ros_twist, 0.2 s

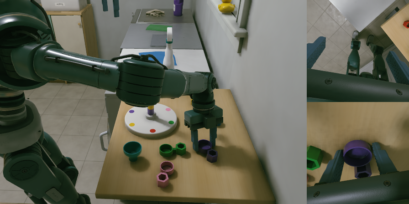R 474 -436 16, -4 -23 -97, 98 -19 0, 51. L 447 185 311, 0 0 -100, 0 -100 0, 110. Base. Camera 26 -864 573, 43 72 -55, 86 -52 0

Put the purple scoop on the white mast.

right_twist: {linear: {x: 0.000, y: 0.000, z: 0.000}, angular: {x: 0.00, y: 0.00, z: 0.00}}
right_gripper: {position: 0.011}
left_twist: {linear: {x: 0.000, y: 0.000, z: 0.000}, angular: {x: 0.00, y: 0.00, z: 0.00}}
left_gripper: {position: 0.110}
cmd_vel: {linear: {x: 0.000, y: 0.000}, angular: {z: 0.00}}
